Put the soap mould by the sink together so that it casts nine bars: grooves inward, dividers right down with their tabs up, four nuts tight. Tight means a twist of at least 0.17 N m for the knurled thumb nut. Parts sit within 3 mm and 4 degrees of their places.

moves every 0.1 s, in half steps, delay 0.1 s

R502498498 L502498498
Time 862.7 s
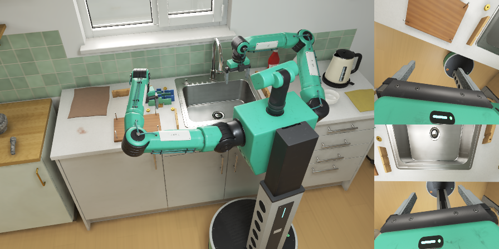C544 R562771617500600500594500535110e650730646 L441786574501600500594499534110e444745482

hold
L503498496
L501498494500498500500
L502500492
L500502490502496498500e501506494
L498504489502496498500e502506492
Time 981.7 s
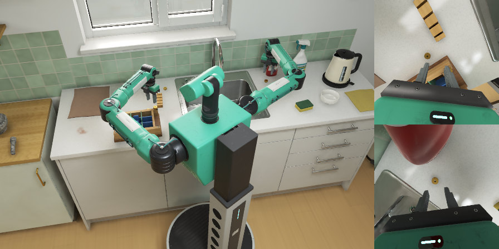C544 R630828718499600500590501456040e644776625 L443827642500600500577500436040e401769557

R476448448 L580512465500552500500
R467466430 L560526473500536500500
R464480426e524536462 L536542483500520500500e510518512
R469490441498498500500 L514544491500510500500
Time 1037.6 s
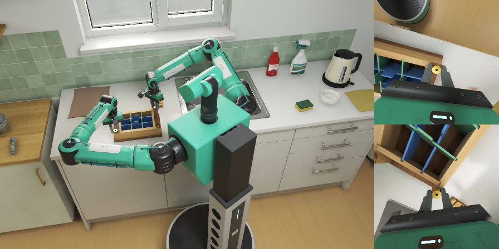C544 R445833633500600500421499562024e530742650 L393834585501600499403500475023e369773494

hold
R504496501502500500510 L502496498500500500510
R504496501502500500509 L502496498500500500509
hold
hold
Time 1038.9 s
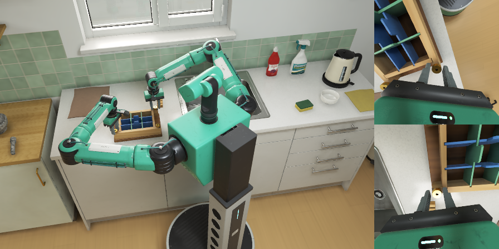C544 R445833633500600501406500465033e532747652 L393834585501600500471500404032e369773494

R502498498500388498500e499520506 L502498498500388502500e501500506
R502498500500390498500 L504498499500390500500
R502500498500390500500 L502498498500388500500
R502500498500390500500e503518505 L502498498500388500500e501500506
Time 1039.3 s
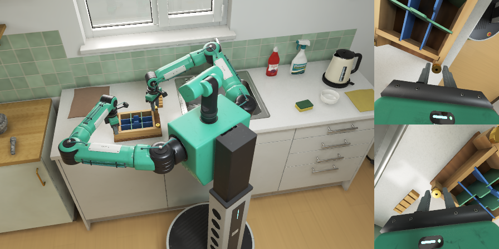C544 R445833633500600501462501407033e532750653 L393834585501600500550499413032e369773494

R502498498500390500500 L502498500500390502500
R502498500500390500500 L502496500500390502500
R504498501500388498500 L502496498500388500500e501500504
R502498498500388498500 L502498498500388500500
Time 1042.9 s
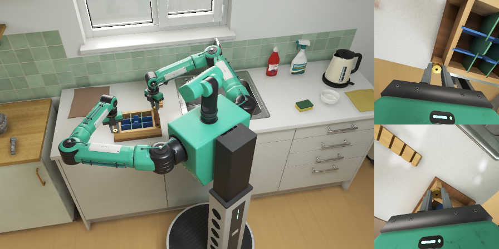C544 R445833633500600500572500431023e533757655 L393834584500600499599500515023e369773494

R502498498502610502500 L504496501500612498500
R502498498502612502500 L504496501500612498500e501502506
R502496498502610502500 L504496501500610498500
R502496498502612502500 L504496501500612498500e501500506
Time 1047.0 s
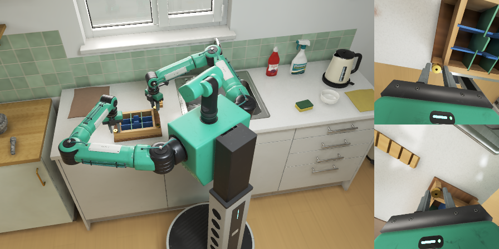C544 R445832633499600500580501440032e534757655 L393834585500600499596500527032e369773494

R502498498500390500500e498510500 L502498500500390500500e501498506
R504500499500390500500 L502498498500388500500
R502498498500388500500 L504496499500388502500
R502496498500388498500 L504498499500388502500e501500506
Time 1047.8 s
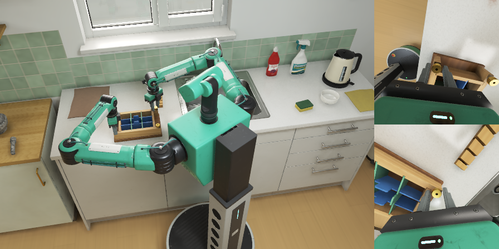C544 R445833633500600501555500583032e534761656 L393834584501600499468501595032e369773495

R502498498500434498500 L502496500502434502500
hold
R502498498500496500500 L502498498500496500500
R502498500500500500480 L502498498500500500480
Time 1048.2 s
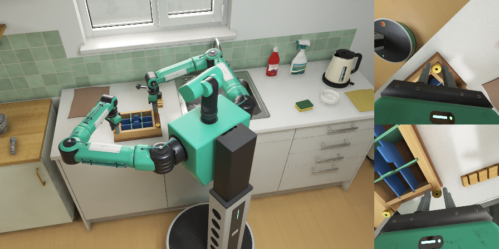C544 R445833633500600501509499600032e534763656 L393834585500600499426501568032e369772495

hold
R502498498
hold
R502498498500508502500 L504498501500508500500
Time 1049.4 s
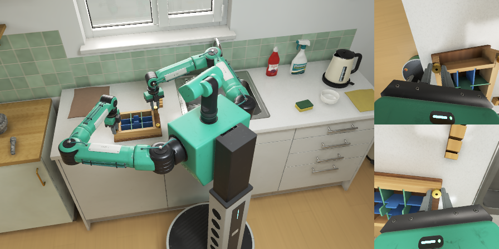C544 R445833633500600500594500535023e534760656 L393834585501600499530500596023e369773494

R502498498500610502500 L504498499500612500500e502498509
R502498498502610502500e493488495 L504498499500610498500
R502498498502612502500 L504498499498612498500
R502498498502612502500 L502496498500612500500
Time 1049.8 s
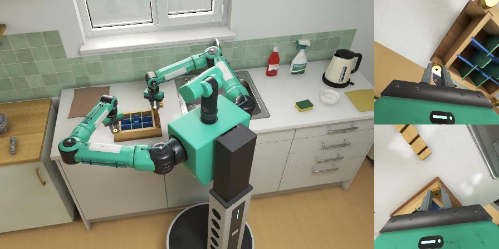C544 R445833633500600500590500456023e534758655 L393834585500600500590500544023e369772494

R502498498500612502500 L502496500500612500500
R502498498502612502500e493486495 L502496500500610500500
R502498498502612502500 L502496500500612498500
R502496498502612502500 L502496498500612498500e501500506
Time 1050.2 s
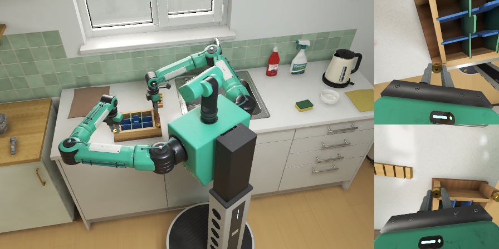C544 R445833633500600501519501402023e533754654 L393834585500600499590500456023e369773494

R502496498502610502500 L502496498500610498500
R502496498502612502500 L502496498500612500500e501498506
R502496500500612502500 L502496498500612500500
R502496500500612502500e491484492 L502496500500612498500
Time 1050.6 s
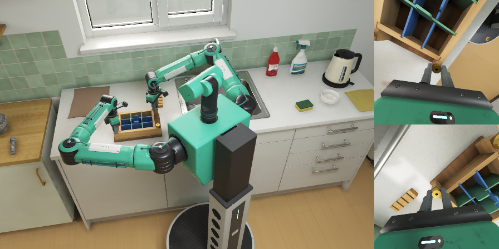C544 R445833633499600501451500413023e533752654 L393834585500600499539499408023e369773494

R502496500500610500500 L502496500500610498500e501500506
R502496500500610500500 L502496498500610500500
R502496500502612502500 L502496498500612500500
R504496501502610502500 L502496498500612500500e501500506
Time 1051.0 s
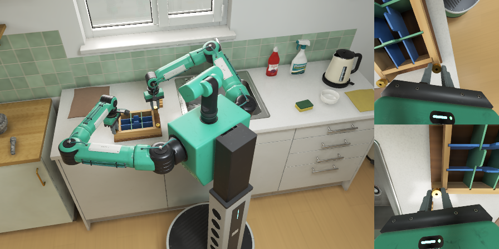C544 R445833633500600500403500476023e531748652 L393834585501600499460500408023e369773494

R504496501500612502500 L502496500500612500500
R504496501500604502500 L502496500500604500500
R504496501500566500500e492486490 L504496499500566498500e501498504
hold
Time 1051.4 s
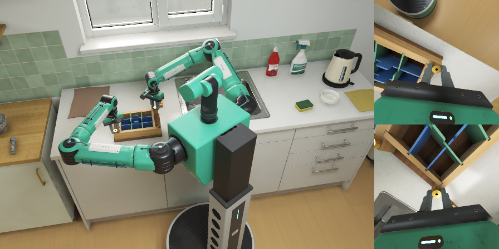C544 R445833633500600500418499558023e530743650 L393834585500600499404500471023e369773495

R502496500502504500500 L502496498500504500500
hold
hold
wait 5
R504496501500500500510 L502494498500500500510
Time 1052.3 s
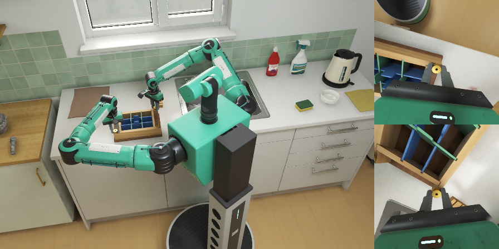C544 R445833633500600501421499562023e530743650 L393834585501600499403500475023e369773494

R504496501500500500509 L502494498500500500509
hold
hold
R502498498500476500500 L502500498500476500500
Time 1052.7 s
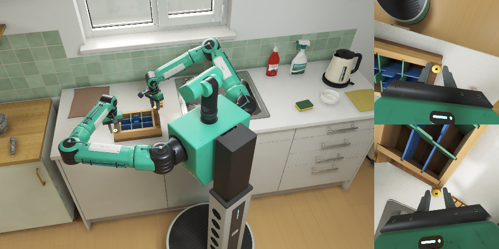C544 R445832633500600501421500562032e530742650 L393834584501600499403500475032e369772494

R502498498500432500500 L502500498500432500500
R502500498500400500500 L502498500500400502500
R502500498500390500500e501518506 L504498501500390502500e501498506
R502498498500390500500 L504498501500390502500
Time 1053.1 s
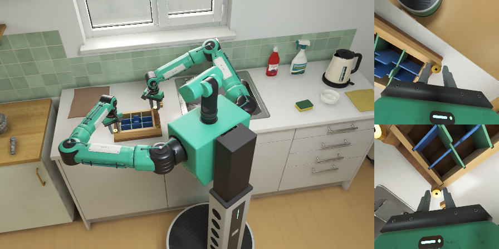C544 R445833633500600501403500524032e531745651 L393834584501600499421500438032e369773494

R502498498500390500500 L502496498500388500500
R504500499500388500500 L502498498500388500500e501500504
R502498500500388500500 L502498498500390502500
R502498498500388498500 L502498498500388502500
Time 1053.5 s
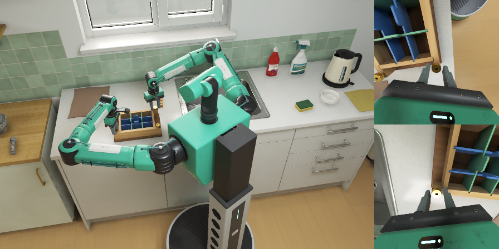C544 R445833633499600501415500447032e532749653 L393834585501600499491500400032e369773494

R502500498500388498500e498516502 L502498498500388500500e501500504
R502498498500390500500 L502498498500390500500
R502498498500388500500 L502498500500388502500
R504498499500390500500 L504498501500390502500e501500506
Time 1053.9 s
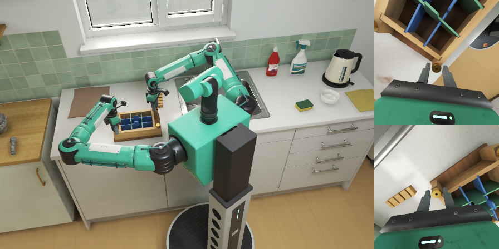C544 R445833633500600501482501402032e532752654 L393834584501600500566499425032e369773494

R504500501500390500500 L504498501500390500500
R502498500500390500500 L502496498500390500500
R502498498500390498500 L502498498500388500500e501498504
R502498498500388498500 L502498498500388502500
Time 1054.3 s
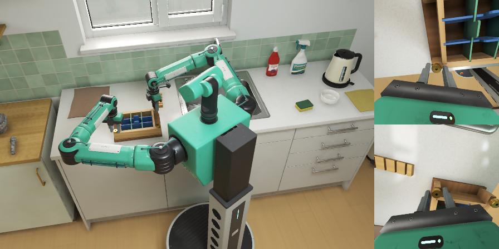C544 R445833633499600501558501419032e534756655 L393834585501600500600499496032e369773494

R502498498500390500500 L502498498500390502500
R502498498498388500500 L502498498500388500500e501500504
R502498500500388498500 L502498500500388500500
R502498500500390498500e498512502 L502496500500390500500
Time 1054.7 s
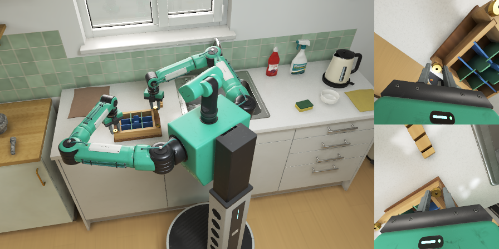C544 R445833633499600501599501487032e534759656 L393834584500600499571500570032e369772494

R502498498500390500500 L502498498500390502500
R502500498500388500500 L502498498500388502500
R504500499500390498500e496508499 L504498499500390500500
R502498500500388498500 L502498500500388500500e501500506
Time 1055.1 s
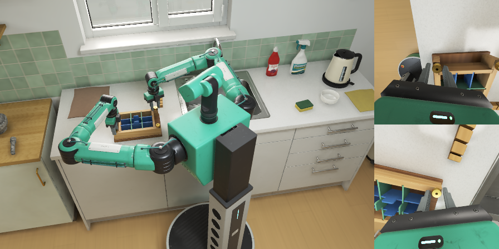C544 R445833633499600501578500563032e534762656 L393834584500600499498501600032e369772495

R502498498500388500500 L502498498500388502500
R502498498500414500500 L502498498500414502500
R504500499500458500500 L504498499500458502500
R502498498500488500500 L502498500500488500500
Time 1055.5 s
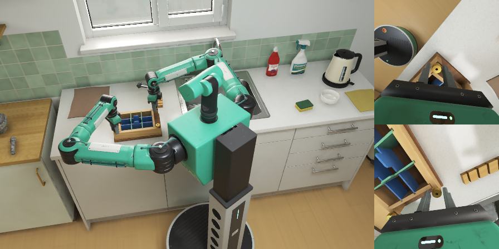C544 R445833633499600501514499599032e534762656 L393834584501600499430501571032e369773495

hold
R502498498500500500480 L502498498502500500480
hold
R502498498
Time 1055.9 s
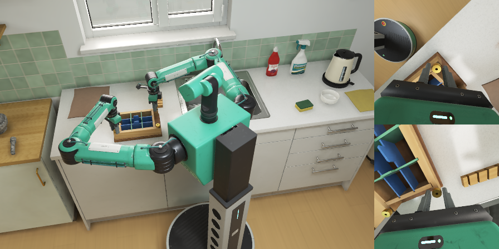C544 R445833633500600501508499600024e534762656 L393834585501600499426501567024e369773494

hold
R502498498500526500500 L502498498500526500500
R502498498500568500500 L502498498500568500500e502496509
R502498498500600502500 L502498498500600500500
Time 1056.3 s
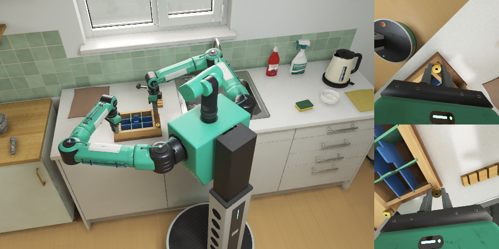C544 R445833633500600501515499599024e534762656 L393834585501600499431501572023e369773494

R502498498500610502500 L502498498500610500500
R502498498500612502500e494490497 L502498498500612500500e503500505
R502498498500610502500 L502498498500610500500
R502498500500610502500 L502498498500610500500
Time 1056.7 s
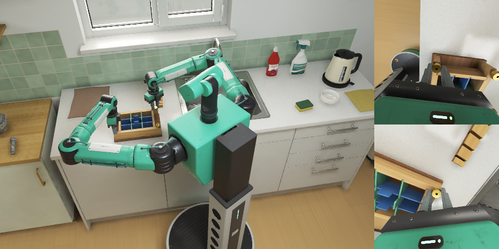C544 R445833633500600501579500561024e534761656 L393834585500600499500501600023e369772494

R502498500500610502500 L502498498500610498500
R502498500500612502500e494490497 L502498498498612498500e503498505
R502498500500612502500 L502498498500612500500
R502498500502610502500 L502498498500610500500
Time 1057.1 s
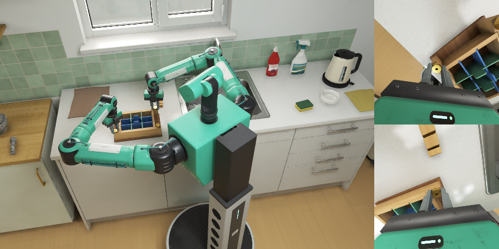C544 R445833633500600500599500484024e534759655 L393834585501600499573500569023e369773494

R502498500502612502500 L502498498500612500500e501502506
R502498500500612502500 L502498498500612500500
R502498498500612502500e495486495 L502498498500612500500
R502498498500612500500 L502498500500612500500e501500506
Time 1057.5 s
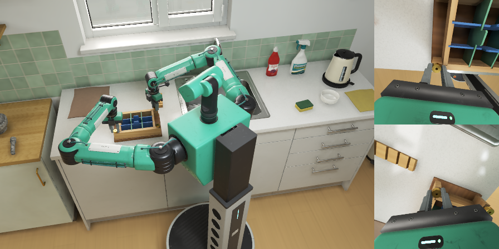C544 R445833633499600500549501413024e533756655 L393834584501600500599499485023e369773494

R504496499502614500500 L502498500500614500500
R502496498502616502500 L504496499500616500500
R502498498500614502500 L502496498500614500500e501502506
R502498500500614502500 L504498499500614498500
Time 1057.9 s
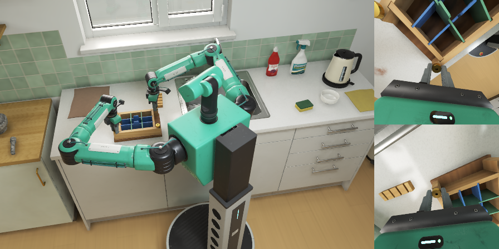C544 R445833633499600501470501405025e533752654 L393834585500600499557499418025e369773494

R504498501500612500500 L504498499500612498500e501500506
R504498499500614500500 L502498498500612500500
R504498501502612500500e490480490 L502498498500612500500
R502496500502612500500 L502498498500614500500e501500506
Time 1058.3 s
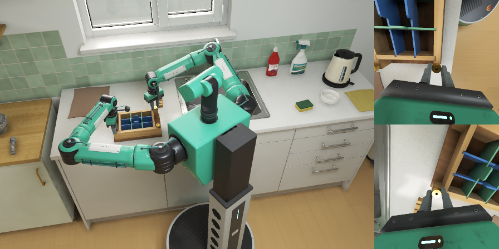C544 R445833633499600500415500448024e532750653 L393834585501600499490499400024e369773494

R502496500500614500500 L502498498500614500500
R502496498500612502500 L502498498500612500500
R502496498500614502500 L502498498500614498500e501496504
R502498498500590500500e492484490 L502498498500590498500
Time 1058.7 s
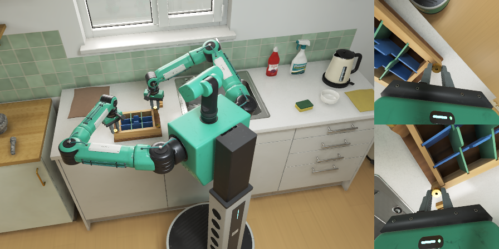C544 R445833633500600501403499525025e531746651 L393834585500600499421500439025e369773494

R502498500500546500500 L502498498500546500500
hold
hold
hold
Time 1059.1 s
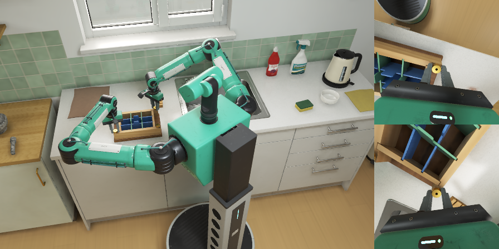C544 R445833633500600501421499561024e530743650 L393834584501600499403500475023e369772494

hold
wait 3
R502498500500502500516 L502500500500502500517
hold
hold
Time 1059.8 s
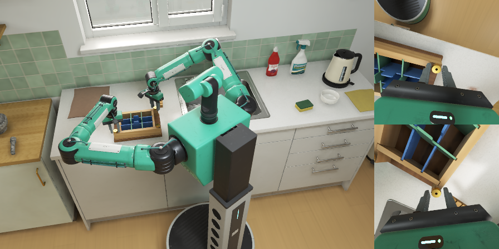C544 R445833633500600501421500562040e530743650 L393834585501600499403500475039e369772494

hold
R502486498 L504486499
R502468498 L504466499
R504452489500492500500 L503446507500494500500
R510442469500482500500 L500436520500486500500
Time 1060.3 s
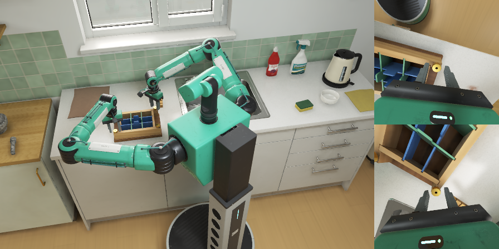C544 R445830633500600501421500562040e531742650 L393831585501600499403501476040e369771494

R513450443500468500494 L497444546500472502494
R516472420500454500500 L493466578502454502500
R519492406498444500500 L489486598502442500500
R519498402498440500500 L488498602500440500500
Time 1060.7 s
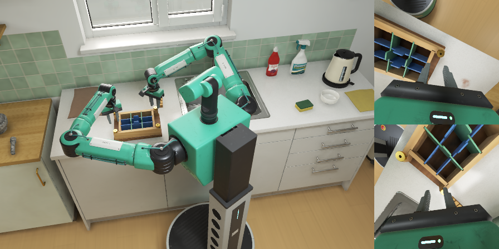C544 R447821622500600501410499543034e532737648 L392821594500600500410500456034e371767503

R520498400498440500500 L488500602500440502500e532494596
R519498402500444500500 L489498598502442502500
R518496420500454500500 L491498578502452502500
R514498442498468500500 L496504552502468502500
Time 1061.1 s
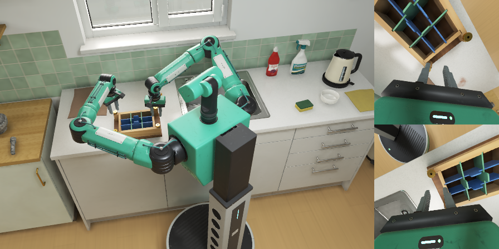C544 R451821601500600501400500501034e527736646 L389821616501600499437500423034e377766523

R508498469498484500500 L497506526502484502500
L500504510502494500500
R503498496500498500500
hold
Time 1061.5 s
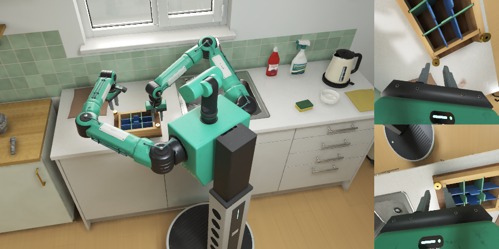C544 R452821593500600500401500486034e524736644 L388822623500600500450500414034e380767530

hold
hold
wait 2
R500500500
hold
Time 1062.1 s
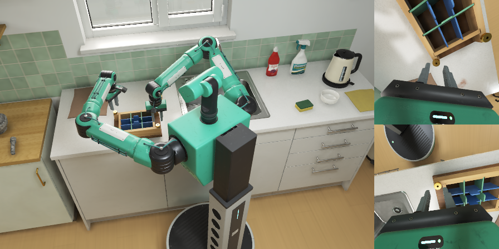C544 R452821593500600500401500485034e524736644 L388822623500600500450500414034e380767529

hold
hold
R498512498 L498510502500500500497
R496528497e487514502 L495526503
R498544500498500502500e485524503 L497544504
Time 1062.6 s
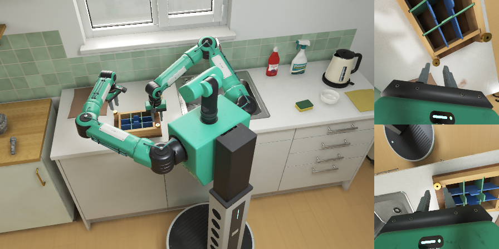C544 R452822593500600500401500485034e523737644 L388823623500600500450500414032e380768530

R500548500 L500550502
R502542498 L500542500
R503528496500492500500 L502526498500492500500
R503512496502456500500 L503510496500456500500
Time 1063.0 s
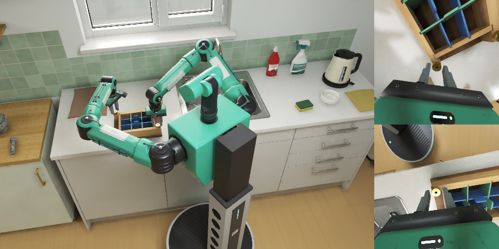C544 R451831593500600499401499485034e521741645 L387832624501600500450500414031e380772530

R502502498502414502500e497516504 L503502496500416500500e503500505
R502498500500394502500 L502498498500398500500
R502498500500392500500 L502498500500394500500
R502500498500390500500e499520506 L502498500500392500500e503498507
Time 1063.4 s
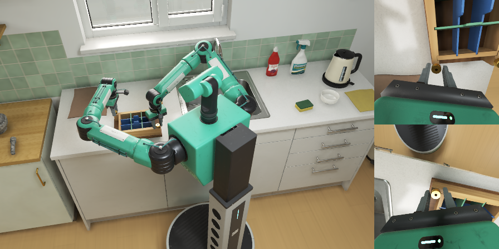C544 R451833593499600499421499438034e520744646 L387834624501600500497500400031e380773530

R502500498500390502500e504528511 L502498498500394500500
R502498498500390502500 L502496498500394500500
R504498499500390502500 L502498498500394500500
R502498500500390502500e505516507 L502498498500394500500e505500507
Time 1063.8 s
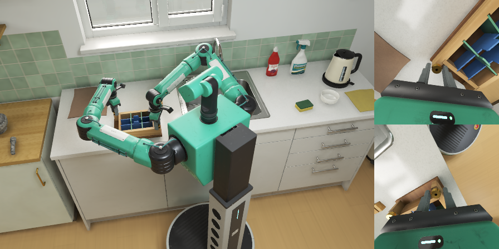C544 R451833593500600499490499400034e521749648 L387834624501600501569500428031e380772530

R502500498500390500500 L502498498500394500500
R500498498500390500500 L502496498500394500500
R500498498500390502500e501516504 L502498498498392500500e504500509
R502498500500390502500 L502498498498394500500
